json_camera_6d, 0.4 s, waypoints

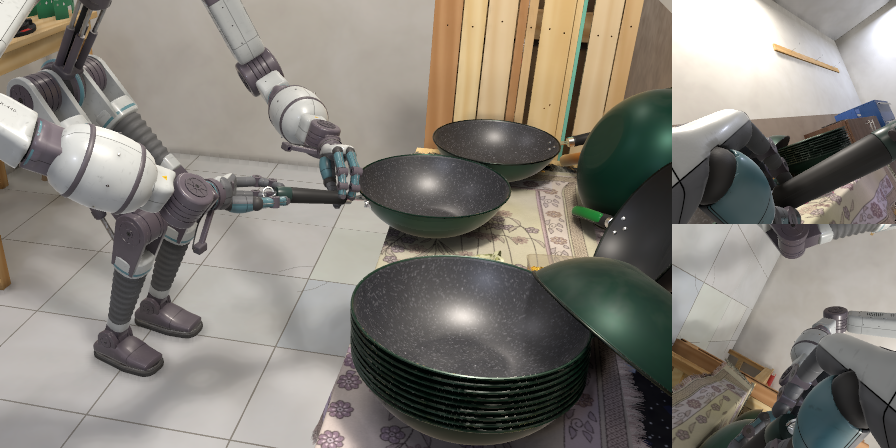R -130 -61 1580, 92 2 40, -36 -36 86, 25, tips 22 28 153, 30 72 155, 6 75 155. L 11 -63 1635, 9 91 -42, -40 41 82, 23, tips 22 -37 153, 29 -80 155, 6 -81 154. Base. Camera 1347, 2 -89 -46
{"right": {"position": [-0.130, -0.061, 1.580], "rotation": [-0.161, 0.933, 0.322, -0.363, -0.360, 0.859], "gripper": 0.025, "thumb": [0.022, 0.028, 0.153], "index": [0.030, 0.072, 0.155], "middle": [0.006, 0.075, 0.155]}, "left": {"position": [0.011, -0.063, 1.635], "rotation": [-0.910, -0.095, -0.403, -0.404, 0.414, 0.816], "gripper": 0.023, "thumb": [0.022, -0.037, 0.153], "index": [0.029, -0.080, 0.155], "middle": [0.006, -0.081, 0.154]}, "base": [0.000, 0.000, 0.000]}

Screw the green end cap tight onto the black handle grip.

{"right": {"position": [-0.129, -0.063, 1.581], "rotation": [-0.324, 0.595, 0.736, -0.222, -0.804, 0.552], "gripper": 0.010, "thumb": [0.022, 0.038, 0.151], "index": [0.030, 0.067, 0.153], "middle": [0.006, 0.070, 0.153]}, "left": {"position": [0.010, -0.063, 1.635], "rotation": [-0.910, -0.095, -0.403, -0.404, 0.415, 0.815], "gripper": 0.008, "thumb": [0.024, -0.057, 0.147], "index": [0.029, -0.066, 0.150], "middle": [0.006, -0.074, 0.151]}, "base": [0.000, 0.000, 0.000]}
